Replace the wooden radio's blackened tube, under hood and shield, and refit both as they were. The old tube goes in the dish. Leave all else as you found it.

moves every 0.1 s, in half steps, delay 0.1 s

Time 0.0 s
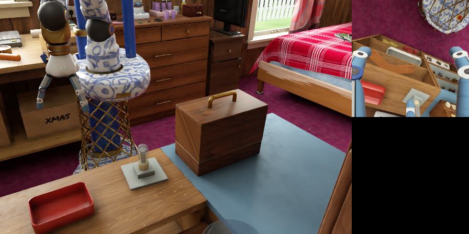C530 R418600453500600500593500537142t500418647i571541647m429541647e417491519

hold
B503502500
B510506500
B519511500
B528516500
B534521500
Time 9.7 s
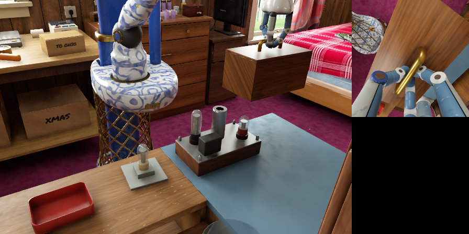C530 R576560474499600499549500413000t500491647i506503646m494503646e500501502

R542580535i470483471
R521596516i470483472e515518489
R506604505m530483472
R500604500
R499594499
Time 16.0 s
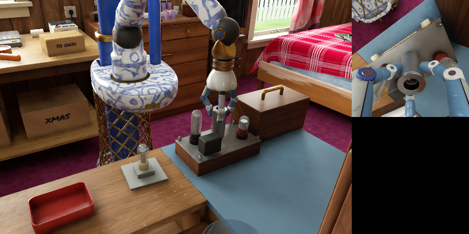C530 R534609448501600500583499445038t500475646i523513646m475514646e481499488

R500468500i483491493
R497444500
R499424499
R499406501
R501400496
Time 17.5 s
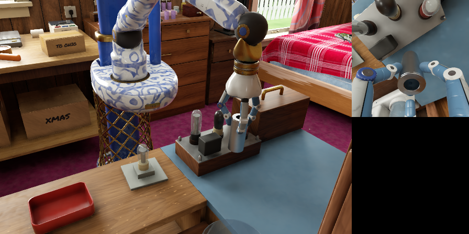C530 R543605416500600501583500445037t500475646i523514646m475514646e490520469

R505576483
R501556493
R500536500
R500522503
R500512500
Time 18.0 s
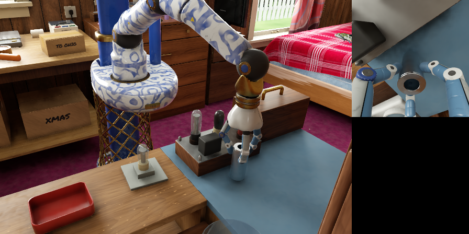C530 R545621412500600500583500445037t500475646i523514646m475514646e492527466

hold
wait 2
R500498500t500506498i491496497m510496497
Rt500500501i499500500m501500500
R500496500t500499500i501500500m499500500
R500494500t500498500i501501500m499501500
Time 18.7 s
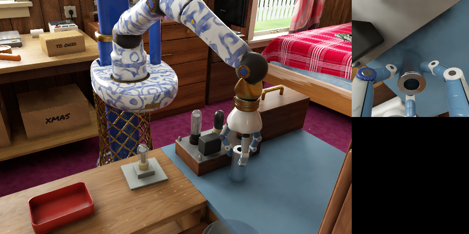C530 R544622412500600499583500445040t500474647i525514647m474515647e492527466

R500478500t500498499i501501499m499501499
R499458504t500497500i502501500m498501500
R495438517t500491500i507504500m493504500
R490430532t500490500i507504500
R482442556t500492500i506503500
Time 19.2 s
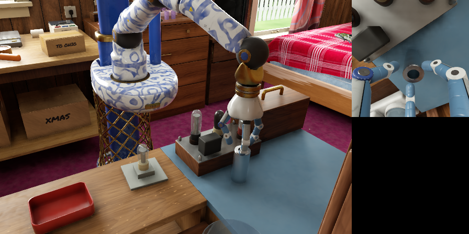C530 R544611415500600499583499445051t500467646i529517647m470517647e491522468

R476460578m498501500
R472468588
R472472591
R475474585
R476476575
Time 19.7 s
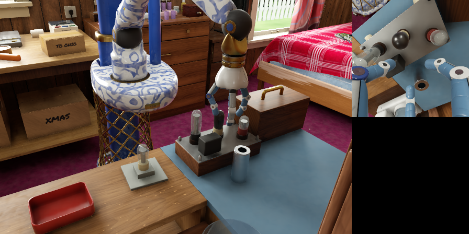C530 R537601436501600498583499444060t500462646i533519646m467519647e483503483

R480484558
R488492540
R494498522
hold
hold
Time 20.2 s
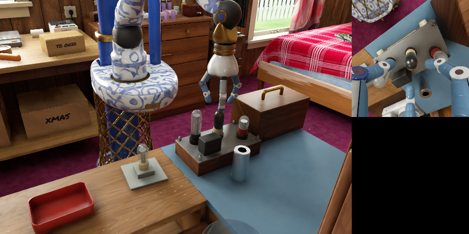C530 R534598448500600499583499444060t500462646i533519646m467519647e478496492

R500500500
R500502500t500502500i498499500m502499500
R500516500t500504500i496498500m504498500
R500534500m504498500
R500548500t500504500i496498500m504498500e507516474
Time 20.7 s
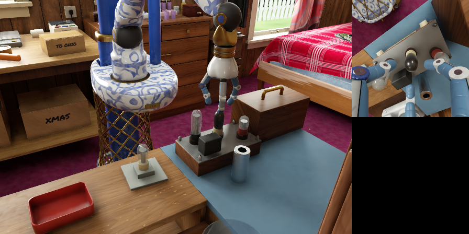C530 R534601448500600499583500444055t500465646i531518646m469518647e479496492

R500550500t500504500i496498500m504498500e508518473
R500544500t500504500i496498500m504498500e512516481
R501534501500500500500t500504500i496497500m504497500
R500516500t500504500i496497500m504497500
Rt500504500i496497500m504497500
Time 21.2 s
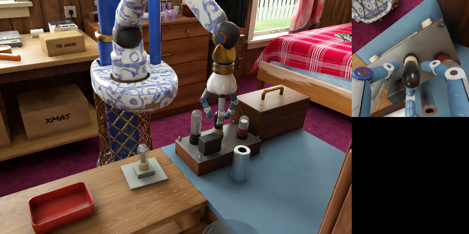C530 R534612448500600500583500444043t500471646i525515646m474515647e481500486

Rt500504500i496498500m504498500
Rt500504500i496498500m504498500
R500500500t500504500i496498500m504498500
Rt500504500i496498500m504498500
Rt500504501i500501500m501500500
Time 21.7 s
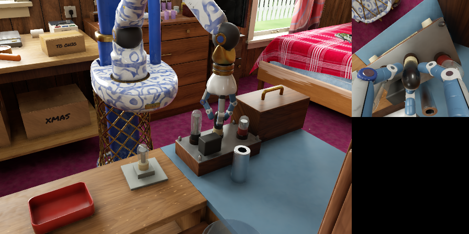C530 R534612448500600500583500444031t500477646i520512647m479512647e481500486

Rt500504501i501500500
Rt500504500m500500499
Rt500505497i491495496m509495496
Rt500515492i477487488m522487488
Rt500524486i467482478m533481478
Rt500524486
R499494501t500518490i475487485m526487485
R500488500t500518491
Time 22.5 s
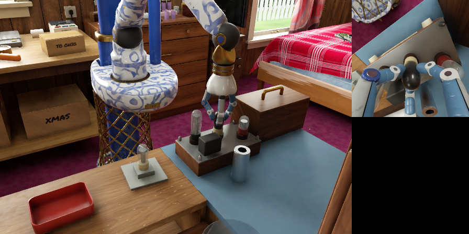C530 R534612448500600500583500444025t500482646i519510646m481510646e481501486

R500476500t500519490i473486484m527486484
R499464501t500521488i470484480m530484480
R500448500t500518491i474487485m526486485
R499426499
R496406499t500519490i473487483m527486483
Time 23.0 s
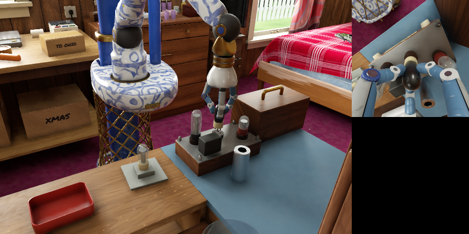C530 R534602448500600500583500444025t500482645i519510646m481510646e478496491

R491400495501498501500t500521488i470485480m530484480
R471408479502492507500t500524486i467483477m533482477
R447430463502486510500t500525485i466482475m534482475
R428468452502482513500
R416500444502480515500
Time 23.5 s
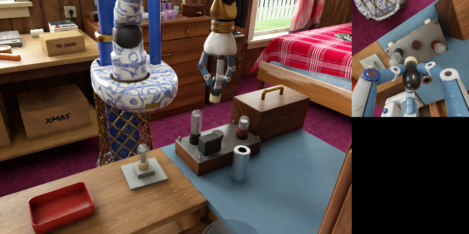C530 R525580442496600500587504451025t500482645i519511646m481510646e472492495

R412518440502478518500
R410526441502476518500
R412528442501478517500
R412528442501478517500
R412526442501478517500
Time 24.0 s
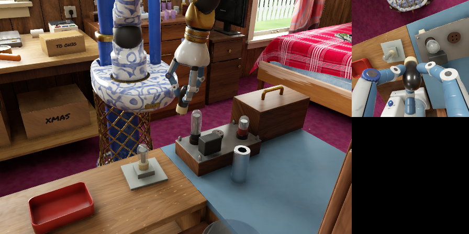C530 R503585428482598500593517468025t500482645i519511646m481511646e469495489

R412528442501478517500
R413528441501478517500
R413528441499476516500
R412528442499476516500
R412526442501478517500
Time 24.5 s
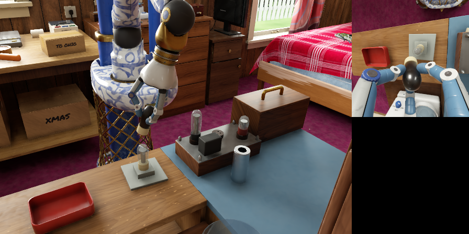C530 R479592412469595497594531489025t500482645i519511646m481511646e465500481

R413528441500478518500t500524486i465483475m535483475
R412528442498476517500
R412526442499476516500
R412526442499478516500e473530467
R413528441499476516500
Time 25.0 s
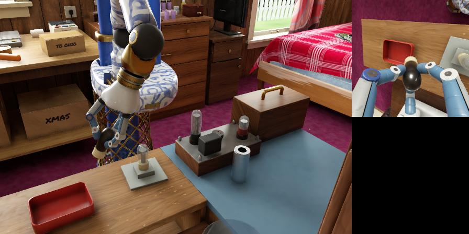C530 R455599397456589490589545509025t500482645i519511646m481511646e461507472

R413530444499476516500
R421536448499480516500
R432542456499482513500
R459546471498488509500
R482544487499494504500
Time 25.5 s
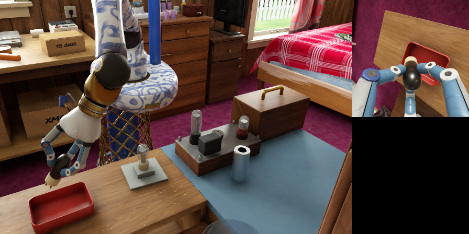C530 R432608382447583483579555527025t500482645i519511646m481511646e454516463

R496528496
Rt500522488i467485478m533484478
Rt500516492i473489485m527488485
hold
R500504500t500514493i476490487m524490487
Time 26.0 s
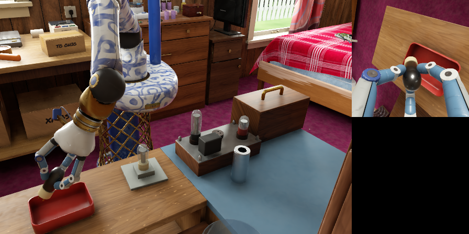C530 R430614380446582481577557528025t500482645i519511646m481511646e454520461

R495522503497500500500t500510496i481493491m519493491
R490542505497502500500t500506498i485495494m516495494
R492550503t500504499i487496495m513496495
R497550503500502500500t500502499i489497496m511497496
R503540503t500502499i491498496m510498496
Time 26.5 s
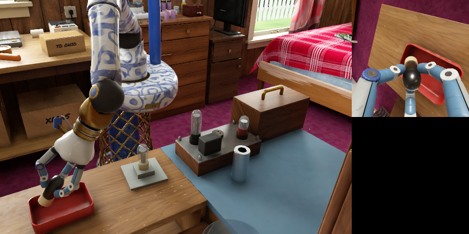C530 R428623381446582481577557527027t500481646i519511647m480511647e455524458

R509526502t500501499i492498497m509498497
R512520505i493498498m508498498
R513520506t500501500i494498498m507498498
R514520505t500501500m506498498
R514518505
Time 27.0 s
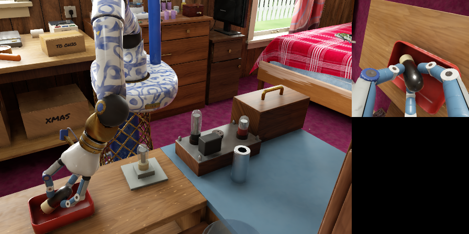C530 R431630382446582481577558526029t500479646i520512647m480512647e457527456

R509512502i494498498
hold
hold
R500498500i495498498m505498498
R500492500t500501500i498499500m502499500
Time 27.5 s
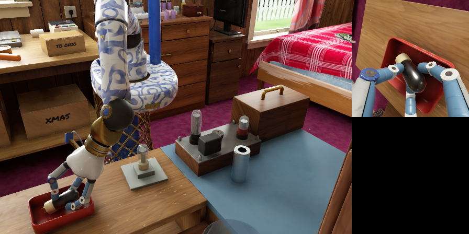C530 R432632382445581480577558526030t500478646i520512647m480512647e458528456

R499482501t500499500i501500500m499500500
R499470501t500499500i501501500m499501500
R504450504500504497500t500498500i502501500m498501500
R512434508500508494500t500497500i502502500m498502500
R525436520499516489500t500494500i504503500m495503500
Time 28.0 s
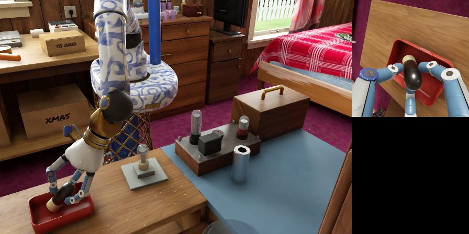C530 R433625383446582481578557526033t500477647i522513647m478513648e457524458

R540452530496526483500t500489500i508505499m492504499
R546468536496530480500t500486500i511506499m489506499
R547478537499532480500
R546482536499532480500
R547484537497532479500
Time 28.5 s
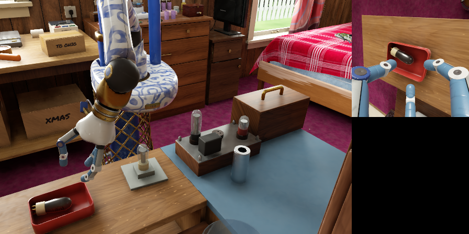C530 R443613391455589489589545505059t500462647i532519647m468519647e457514465

R547486537497532479500m499500500
R547484537497532479500
R547484537499530477500e488480519
R547484537499530477500e487478521
R546484536497532479500
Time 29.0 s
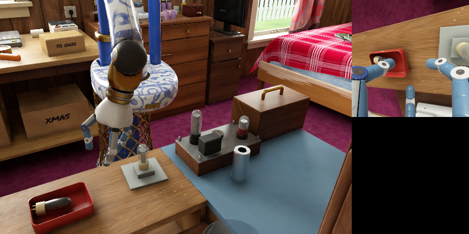C530 R458609402473596498593526474063t500460647i534520647m465520647e456507472

R546484536497532479500
R546484539499532477500
R546486539497532479500
R544488534499530480500
R541494532499526480500
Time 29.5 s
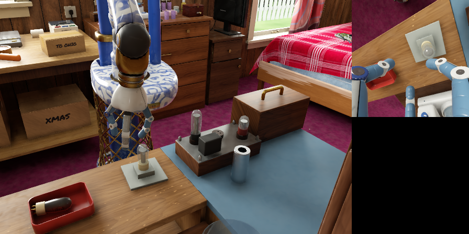C530 R470605411489599499586509450063t500460647i534520647m465520647e455501478

R530512524499518486500
R516524515500512492500
R507520507
hold
R500500500
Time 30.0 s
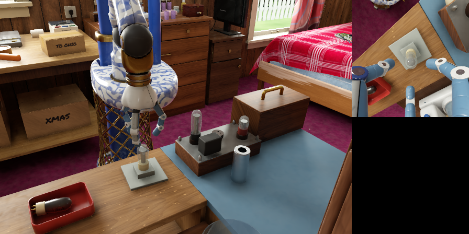C530 R477608417500600499578500437063t500460647i534520647m465520647e455499481

hold
R500502500t500503500i498498500m503499500
R500518500t500505500i496497500m505497500
R497536500501502499500t500505500
R497550500t500505500i496498500m505497500
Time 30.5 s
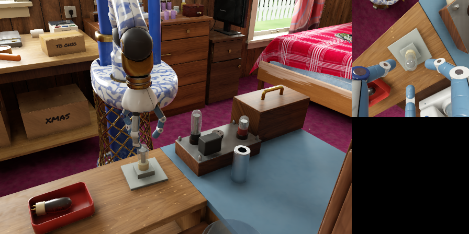C530 R477612417500600500577500437055t500465647i531518647m469518647e455501478

R500554500t500505500i496498500m505497500
R500546500t500505500i496498500m505497500
R500534500t500505500i496498500m505497500
R500518500t500505500i496498500m505497500
Rt500505500i496498500m505497500
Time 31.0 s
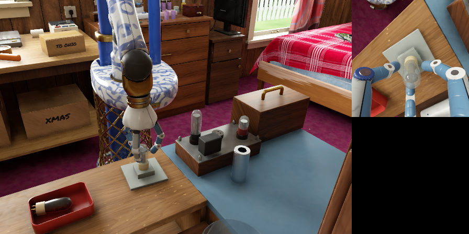C530 R477623417501600500577500436041t500472647i526515647m476514647e456505473

Rt500505500i496498500m505497500
Rt500505500i496498500m505497500
Rt500505500i496497500m505497500
Rt500505500i496497500m505497500
Rt500501500i499499500m502499499
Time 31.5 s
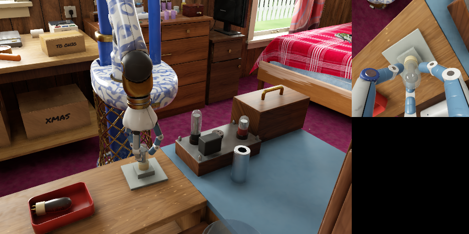C530 R477623417501600500577499436030t500478647i522513647m481511647e456505473

Rt500511495i486492493m515492492
Rt500521489i474485484m527484482
Rt500528483i466481475m534480473
Rm533481475
Rm532481475
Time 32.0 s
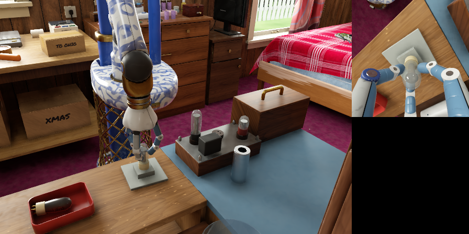C530 R477623417501600500577500436025t500481646i520512646m484510646e456505473

R499498501i467481477
R499488501t500525485
R500474500
R500456500
R500438500
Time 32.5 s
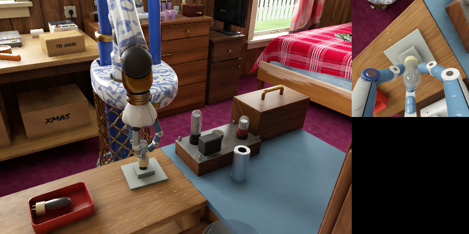C530 R477619417501600500577499436025t500481645i520512646m484510646e456504475

R504420501
R512408505
R526408516501498501500
R542414525
R563432535500496500500
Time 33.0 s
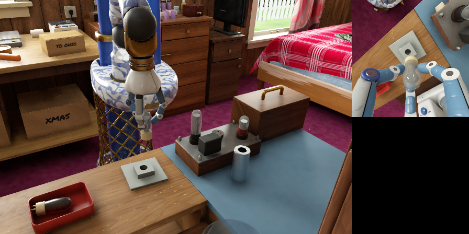C530 R481596419500600500578500437025t500481645i520512646m484510646e456496485

R576450541500496500500
R586464545503496500500
R589470548503496500500
R589472548500496500500
R588472549500496500500
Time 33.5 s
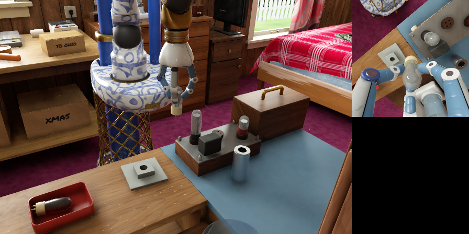C530 R503584431500600500580500440025t500481645i520512646m484510646e462491494

R589474548501494499500
R589478548
R586494548501496499500i466482476
R582516547501496499500
R560552532500496500500e526518475
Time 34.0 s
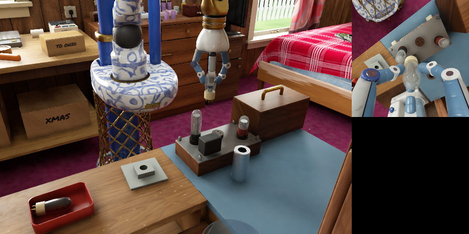C530 R527580444500600500582500443025t500481645i520512646m484510646e470491497

R536582519
R517592508
R506586503500500497500
R499570501
R497548500
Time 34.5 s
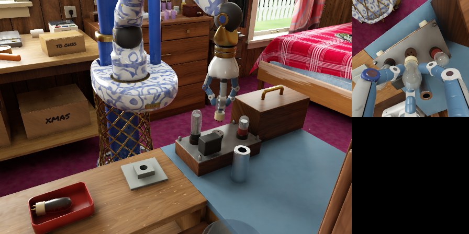C530 R534601448500600500583500444025t500481645i520512646m484510646e477497489

R500524500
hold
hold
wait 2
R499500499
R499504499
